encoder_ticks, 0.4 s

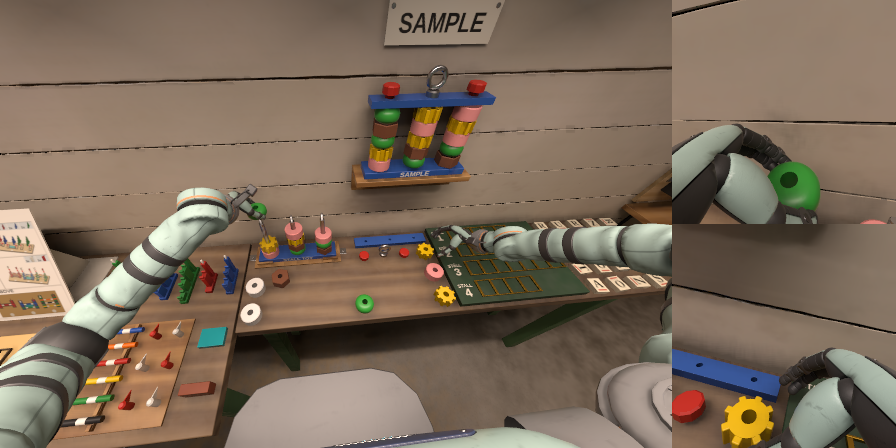R joints 61 77 -104 84 50 13 83, 493 -380 57, 10 56 -82, 99 -17 0, 63, tips 13 1 104, 18 77 106, 3 77 105. L joints 37 39 -29 114 50 -99 125, 536 157 218, 33 -47 -82, -82 -57 0, 44, tips 13 -11 105, 17 -67 105, 4 -68 105. Torso joints 353. Base. Head -6 46. Camera 90 -9 633, 67 -7 -74, -10 -99 0
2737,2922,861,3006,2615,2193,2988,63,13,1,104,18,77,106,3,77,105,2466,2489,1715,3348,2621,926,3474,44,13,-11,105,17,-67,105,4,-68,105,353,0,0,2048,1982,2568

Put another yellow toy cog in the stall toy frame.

2718,2915,883,3006,2625,2182,2976,63,12,1,104,18,77,106,3,77,105,2467,2488,1715,3345,2628,923,3474,29,14,-34,101,17,-53,103,4,-58,103,353,0,0,2048,1982,2568
